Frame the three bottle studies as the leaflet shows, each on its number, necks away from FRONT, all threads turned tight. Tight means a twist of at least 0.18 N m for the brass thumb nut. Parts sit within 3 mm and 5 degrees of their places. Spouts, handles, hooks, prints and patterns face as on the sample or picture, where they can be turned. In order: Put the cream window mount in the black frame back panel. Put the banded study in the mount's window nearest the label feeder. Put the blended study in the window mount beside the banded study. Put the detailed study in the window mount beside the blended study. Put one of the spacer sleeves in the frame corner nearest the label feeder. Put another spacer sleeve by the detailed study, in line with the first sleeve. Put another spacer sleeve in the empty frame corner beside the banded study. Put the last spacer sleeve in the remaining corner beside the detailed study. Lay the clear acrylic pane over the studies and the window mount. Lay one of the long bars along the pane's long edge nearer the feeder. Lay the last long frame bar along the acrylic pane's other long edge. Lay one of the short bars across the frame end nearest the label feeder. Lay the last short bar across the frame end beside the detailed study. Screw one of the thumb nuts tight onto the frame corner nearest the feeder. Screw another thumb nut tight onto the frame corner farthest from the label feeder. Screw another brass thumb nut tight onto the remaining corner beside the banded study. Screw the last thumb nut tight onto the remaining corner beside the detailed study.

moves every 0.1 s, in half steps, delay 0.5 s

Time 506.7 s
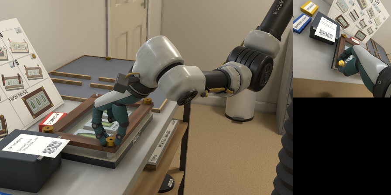C521 R483590427500600499417501556016t511531624i524559625m506564625r490543556l478542551e566557463

Rt510519494i498492498m499488495
Rt504508498i499497499m500495498
Rt500499500i500501500m500501500
Rt500497500i500503500m500503500
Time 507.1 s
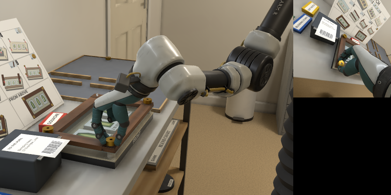C521 R483590427500600499414500550016t513531624i524560625m506564625r490543556l478542551e566558465

Rt501496500i500505500m500504500
Rt502490500i500511500m500510500r500498503l500500502
Rt502492500i500512500m500506500r500499503l500499503
R503496499t502495500i499507500m500503500r500498506l501497504
Rr500500504l501498505
Rr500500502l500500503
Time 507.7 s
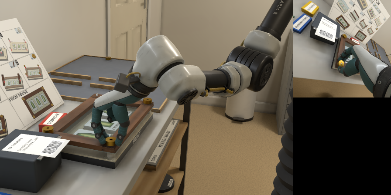C521 R483590427500600500414500551024t512527624i525565625m506569625r490543556l478542551e566557464

R503494499r500500502l500500503
R503482499r500500502
R503466499
R502458501r500500502l501500501
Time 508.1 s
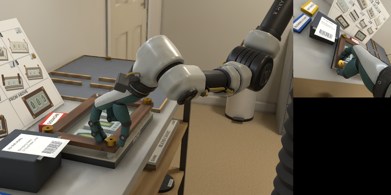C521 R483590427500600500414500551038t514521624i524574625m506573625r490541562l479539556e566557464

R502460501
R502472501
Rr500499501
hold
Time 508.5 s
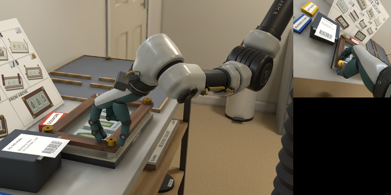C521 R483586427500600499414500551038t515520624i524574625m506573625r490541564l478539559e566557464

Rr500499501
hold
B500499498
B499494491
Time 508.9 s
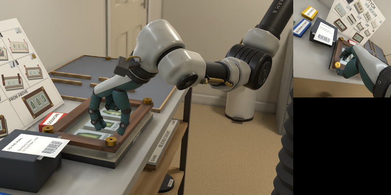C521 R483582427500600500414500551038t515520624i524574625m506573625r490540566l479539559e565556463

B497487479
B496479465
B494471453
B492464442
B490459434
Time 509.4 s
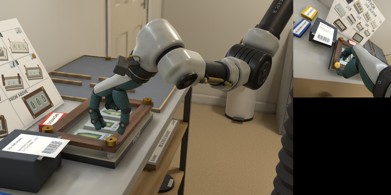C521 R482582430500600500415500552038t515520624i524574625m506573625r490540566l479539559e564556465

B489455426
B488452421
B487450417
B487450417
